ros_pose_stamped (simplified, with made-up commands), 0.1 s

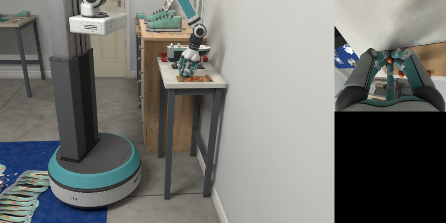R 565 79 841, -24 -8 -97, 62 -78 -9, 20, tips 0 -17 147, 17 -5 146, 10 14 146, -11 15 146, -17 -5 147. Camera 830 -1531 1379, -20 88 -43, 97 23 3
pose: {position: {x: 0.5646, y: 0.0793, z: 0.8411}, orientation: {x: -0.934, y: -0.332, z: 0.130, w: 0.001}}
gripper: {position: 0.0201}
thumb: {thumb_x: 0.0000, thumb_y: -0.0173, thumb_z: 0.1467}
index: {index_x: 0.0165, index_y: -0.0054, index_z: 0.1465}
middle: {middle_x: 0.0103, middle_y: 0.0144, middle_z: 0.1463}
ring: {ring_x: -0.0114, ring_y: 0.0154, ring_z: 0.1463}
little: {little_x: -0.0169, little_y: -0.0053, little_z: 0.1473}

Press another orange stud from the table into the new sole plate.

pose: {position: {x: 0.5643, y: 0.0792, z: 0.8403}, orientation: {x: -0.934, y: -0.332, z: 0.130, w: 0.001}}
gripper: {position: 0.0023}
thumb: {thumb_x: 0.0000, thumb_y: -0.0129, thumb_z: 0.1467}
index: {index_x: 0.0147, index_y: -0.0044, index_z: 0.1466}
middle: {middle_x: 0.0084, middle_y: 0.0118, middle_z: 0.1464}
ring: {ring_x: -0.0084, ring_y: 0.0120, ring_z: 0.1464}
little: {little_x: -0.0141, little_y: -0.0043, little_z: 0.1463}
